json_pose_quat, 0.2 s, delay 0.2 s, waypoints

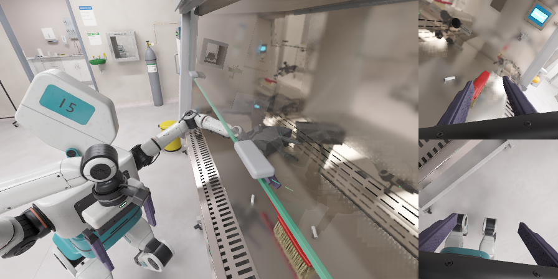R 395 -79 148, 0 0 -100, 0 -100 0, 128. L 650 307 157, 77 -58 -28, -32 -72 62, 60. Camera 756 -226 629, -48 72 -49, 84 53 -5
{"right": {"position": [0.395, -0.079, 0.148], "rotation": [0.000, -1.000, 0.000, 0.000], "gripper": 0.128}, "left": {"position": [0.650, 0.307, 0.157], "rotation": [0.374, 0.798, 0.022, 0.472], "gripper": 0.060}}

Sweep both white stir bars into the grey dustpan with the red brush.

{"right": {"position": [0.395, -0.080, 0.148]}, "left": {"position": [0.643, 0.324, 0.140], "rotation": [0.256, 0.849, -0.192, 0.421]}}
